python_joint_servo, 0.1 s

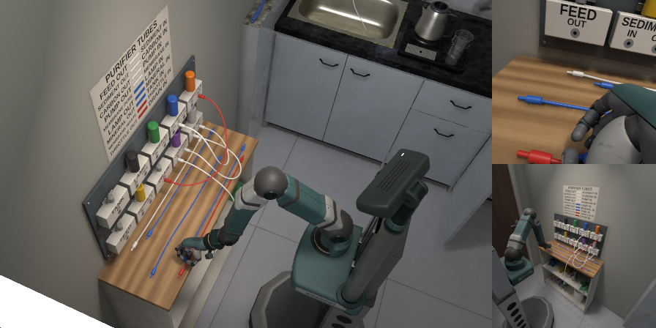R joints -21 41 127 -34 45, 533 220 832, 11 50 -86, 97 -23 0, 4, tips 18 33 106, 18 61 108, 7 43 75. Torso joints 625. Base. Camera 115 889 2517, 18 -57 -80, -92 -38 6
arm.servo_j([-0.369, 0.708, 2.221, -0.600, 0.781])
arm.gripper.move(0.004)
arm.move_thumb(0.018, 0.033, 0.106)
arm.move_index(0.018, 0.061, 0.108)
arm.move_middle(0.007, 0.043, 0.075)
torso.move(0.625)
base.move(0.000, 0.000, 0.000)

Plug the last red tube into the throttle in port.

arm.servo_j([-0.383, 0.782, 2.191, -0.647, 0.782])
arm.move_thumb(0.018, 0.034, 0.106)
arm.move_index(0.018, 0.060, 0.108)
arm.move_middle(0.007, 0.043, 0.074)
